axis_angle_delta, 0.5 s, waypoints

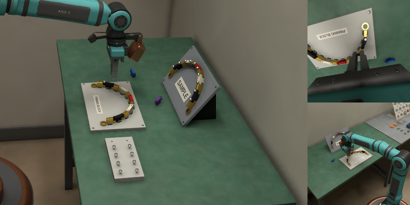R 574 212 90, 0 -1 -100, -28 96 -1, 10. Camera 738 -1435 1027, 0 84 -54, 99 6 9

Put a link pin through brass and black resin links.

position: -0.2 1.5 -1.8; rotation: 0.99 0.09 -0.10 0.5; gripper: 0.0
